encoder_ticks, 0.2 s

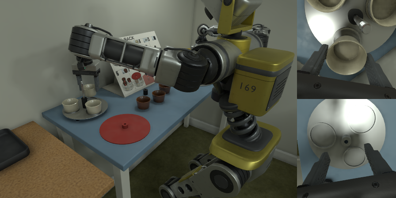R joints 85 77 -82 114 -89 94 -83, 377 -353 87, 0 0 -100, 87 49 0, 65. L joints 107 36 -119 68 -70 78 -25, 556 273 82, 0 0 -100, 78 62 0, 67. Torso joints 349. Base. Camera -249 646 463, 65 -60 -46, -68 -73 0
3016,2927,1117,3343,1031,3114,1107,65,3262,2456,690,2823,1251,2930,1767,67,349,0,0,2048

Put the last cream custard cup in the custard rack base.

3016,2927,1117,3343,1031,3114,1107,65,3256,2458,689,2826,1248,2924,1768,63,349,0,0,2048
